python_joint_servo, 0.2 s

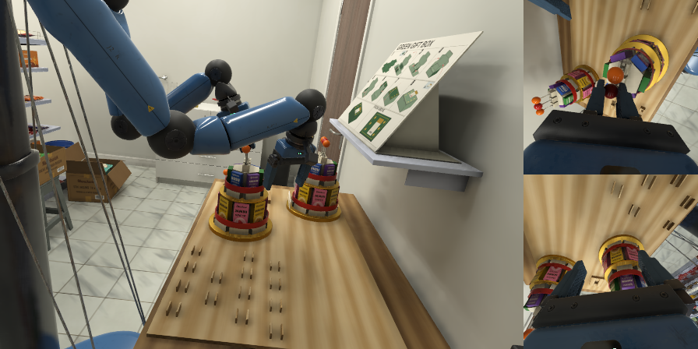R joints -14 30 80 16 -111 -89, 568 -37 224, -9 25 -96, -95 -32 0, 94. L joints -16 2 128 -3 -104 93, 482 114 279, 44 -7 -89, -87 18 -45, 24. Torso joints 838. Base. Camera 339 -821 523, 20 92 -33, 98 -17 11
right.servo_j([-0.237, 0.518, 1.403, 0.288, -1.933, -1.560])
right.gripper.move(0.094)
left.servo_j([-0.274, 0.034, 2.241, -0.053, -1.813, 1.619])
left.gripper.move(0.024)
torso.move(0.838)
base.move(0.000, 0.000, 0.000)

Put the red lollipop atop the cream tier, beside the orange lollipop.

right.servo_j([-0.237, 0.520, 1.400, 0.288, -1.932, -1.560])
left.servo_j([-0.273, 0.034, 2.235, -0.052, -1.810, 1.619])
left.gripper.move(0.038)
